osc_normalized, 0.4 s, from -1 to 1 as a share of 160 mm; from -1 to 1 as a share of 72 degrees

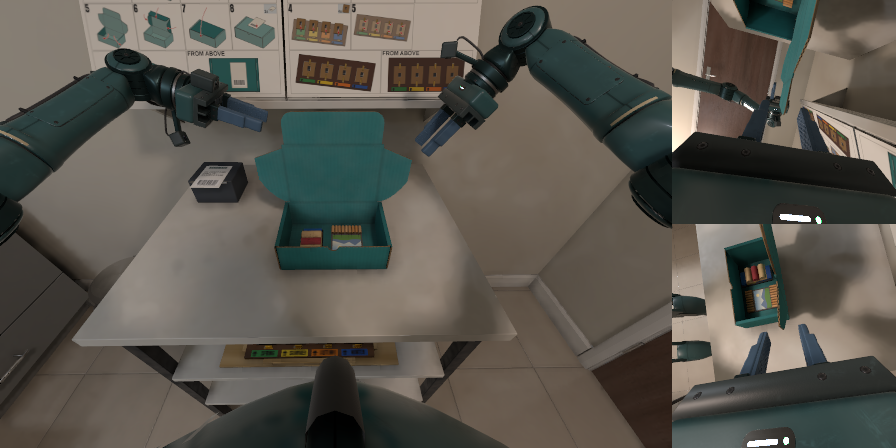R 596 -184 221, -1 56 -83, 100 2 0, 40. L 593 145 270, 0 -94 -35, 100 0 0, 40. Base. Head 0 42. Camera 113 0 435, 74 0 -67, 0 -100 0

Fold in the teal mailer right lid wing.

[0.003, 0.184, -0.279, 0.000, 0.000, 0.000, 0.27, -0.004, -0.278, -0.098, 0.000, -0.003, 0.000, 0.27, 0.000, 0.000, 0.000, 0.000, 0.000]
